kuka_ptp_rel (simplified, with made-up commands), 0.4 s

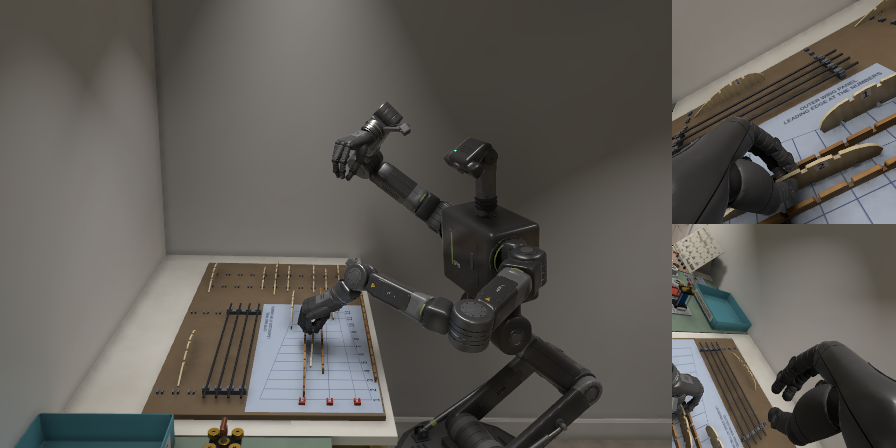R joints 134 34 -66 98 -97 90 -132, 470 -80 447, 33 12 -94, 88 32 35, 14, tips 15 33 124, 24 61 125, 6 61 126, -10 40 66, -21 39 60. L joints 88 35 -77 96 61 -59 51, 596 57 55, 0 -24 -97, -95 29 -7, 0, tips 15 -39 124, 24 -53 125, 6 -54 125, -10 -40 65, -22 -39 58. Torso joints 193. Base. Camera 1047 1429 820, -33 -89 -31, -94 33 4

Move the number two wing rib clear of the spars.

R: GRIP(13.4)
L: PTP_REL {A1 1.08, A2 -0.06, A3 0.57, A4 0.03, A5 1.12, A6 -1.10, A7 -0.31}
L: SET_thumb({thumb_x 1.0, thumb_y -3.4, thumb_z -1.4})
L: SET_index({index_x -0.2, index_y 3.0, index_z -0.4})
L: SET_middle({middle_x -1.0, middle_y 2.7, middle_z -1.4})
L: SET_ring({ring_x 0.0, ring_y 0.1, ring_z -2.5})
L: SET_little({little_x 1.0, little_y -1.1, little_z -1.4})
